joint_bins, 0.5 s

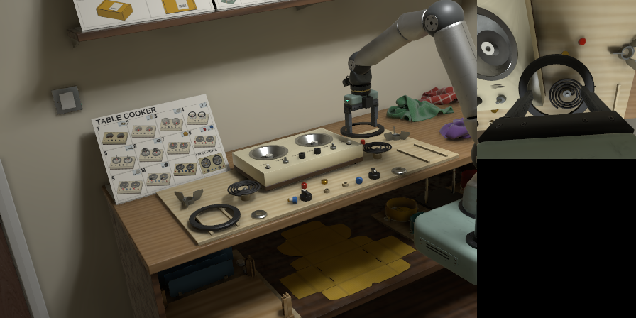R joints -14 20 -9 101 3 59 3, 529 49 123, 0 -1 -100, 0 -100 1, 96. Torso joints 461. Base. Camera -796 1089 690, 86 -36 -36, -43 -90 -11

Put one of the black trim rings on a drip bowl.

107 171 137 58 129 154 160 232 128 128 128 128
